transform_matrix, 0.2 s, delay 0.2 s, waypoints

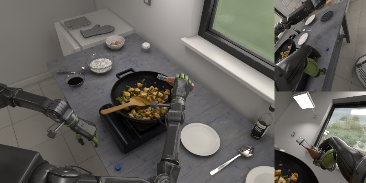R 662 -497 273, 88 8 -46, 47 -13 87, 38, tips 17 15 124, 21 68 126, 3 67 126, -12 66 122, -27 60 109. L 320 -155 136, -1 0 -100, -1 100 0, 30, tips 15 -16 124, 15 -78 125, 7 -44 74, -10 -40 66, -21 -39 59. Camera -163 -491 984, 70 16 -69, 22 -98 -1
right matrix: -0.008 0.469 0.883 0.662 0.989 -0.128 0.076 -0.497 0.149 0.874 -0.462 0.273; gripper: 0.038; thumb: 0.017 0.015 0.124; index: 0.021 0.068 0.126; middle: 0.003 0.067 0.126; ring: -0.012 0.066 0.122; little: -0.027 0.060 0.109
left matrix: -1.000 -0.010 -0.007 0.320 -0.010 1.000 0.000 -0.155 0.007 0.000 -1.000 0.136; gripper: 0.030; thumb: 0.015 -0.016 0.124; index: 0.015 -0.078 0.125; middle: 0.007 -0.044 0.074; ring: -0.010 -0.040 0.066; little: -0.021 -0.039 0.059

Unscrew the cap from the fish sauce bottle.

right matrix: -0.008 0.469 0.883 0.661 0.988 -0.131 0.078 -0.497 0.153 0.873 -0.463 0.274; gripper: 0.023; thumb: 0.019 0.060 0.108; index: 0.020 0.044 0.117; middle: 0.005 0.053 0.120; ring: -0.012 0.062 0.120; little: -0.027 0.059 0.109
left matrix: -1.000 -0.019 -0.004 0.320 -0.019 1.000 0.001 -0.156 0.004 0.001 -1.000 0.135; thumb: 0.015 -0.015 0.124; middle: 0.006 -0.044 0.073; ring: -0.010 -0.041 0.065
